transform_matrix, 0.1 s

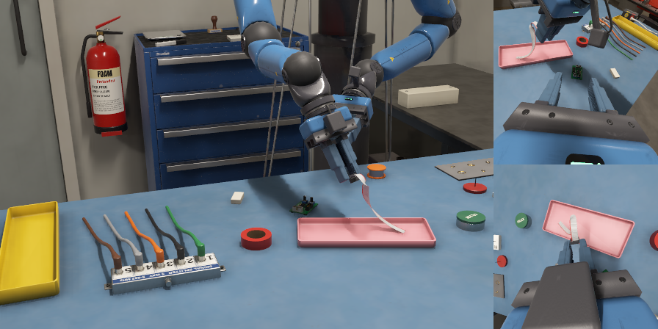R 458 335 108, 13 55 -82, 88 -45 -16, 17. L 325 226 120, 87 9 -48, 10 -99 0, 51. Camera 1435 853 525, -74 -58 -34, -61 79 -3
right matrix: 0.458 0.880 0.128 0.458 0.703 -0.446 0.554 0.335 0.544 -0.164 -0.823 0.108; gripper: 0.017
left matrix: 0.478 0.103 0.872 0.325 0.049 -0.995 0.091 0.226 0.877 -0.001 -0.480 0.120; gripper: 0.051

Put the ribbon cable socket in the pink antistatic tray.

right matrix: 0.458 0.880 0.129 0.481 0.702 -0.447 0.554 0.317 0.545 -0.163 -0.823 0.082; gripper: 0.000
